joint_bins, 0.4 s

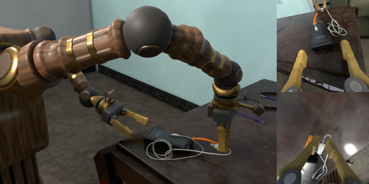R joints 147 63 -1 84 -62 -58 -105, 398 -591 64, 1 -4 -100, -99 -17 0, 14. L joints 92 -16 50 84 140 -25 -34, 370 -300 39, 17 -92 -35, -98 -18 0, 88. Torso joints 22. Camera -302 -867 518, 71 59 -37, 63 -78 -3

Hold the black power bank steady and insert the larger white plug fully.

129 128 128 129 128 128 129 0 110 134 143 119 137 142 97 224 127
